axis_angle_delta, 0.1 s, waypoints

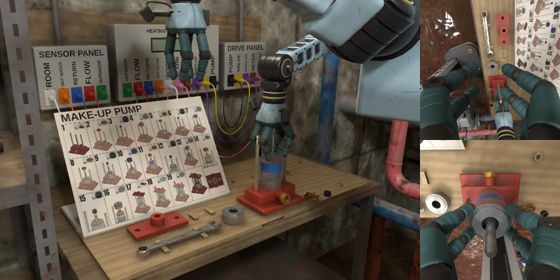R 378 -56 158, 0 0 -100, -24 -97 0, 38, tips 19 -27 130, 19 28 131, -19 28 131, -19 -28 131. L 423 213 382, 0 0 -100, 93 -37 0, 29, tips 19 23 131, 19 -23 131, -19 -23 131, -19 23 131. Base. Camera -110 757 464, 63 -73 -28, -76 -65 0

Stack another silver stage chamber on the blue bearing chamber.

right position: 0.0 0.0 0.1; rotation: 0.23 -0.29 0.93 0.1; gripper: 4.2; thumb: 0.0 -0.3 0.0; index: 0.0 0.3 0.0; middle: 0.0 0.3 0.0; ring: 0.0 -0.4 0.0
left position: 0.1 0.0 0.0; gripper: 2.9; thumb: 0.0 0.0 0.0; index: 0.0 -0.1 0.0; middle: 0.0 0.0 -0.1; ring: 0.0 0.0 0.0
base: 0.0 0.0 0.0
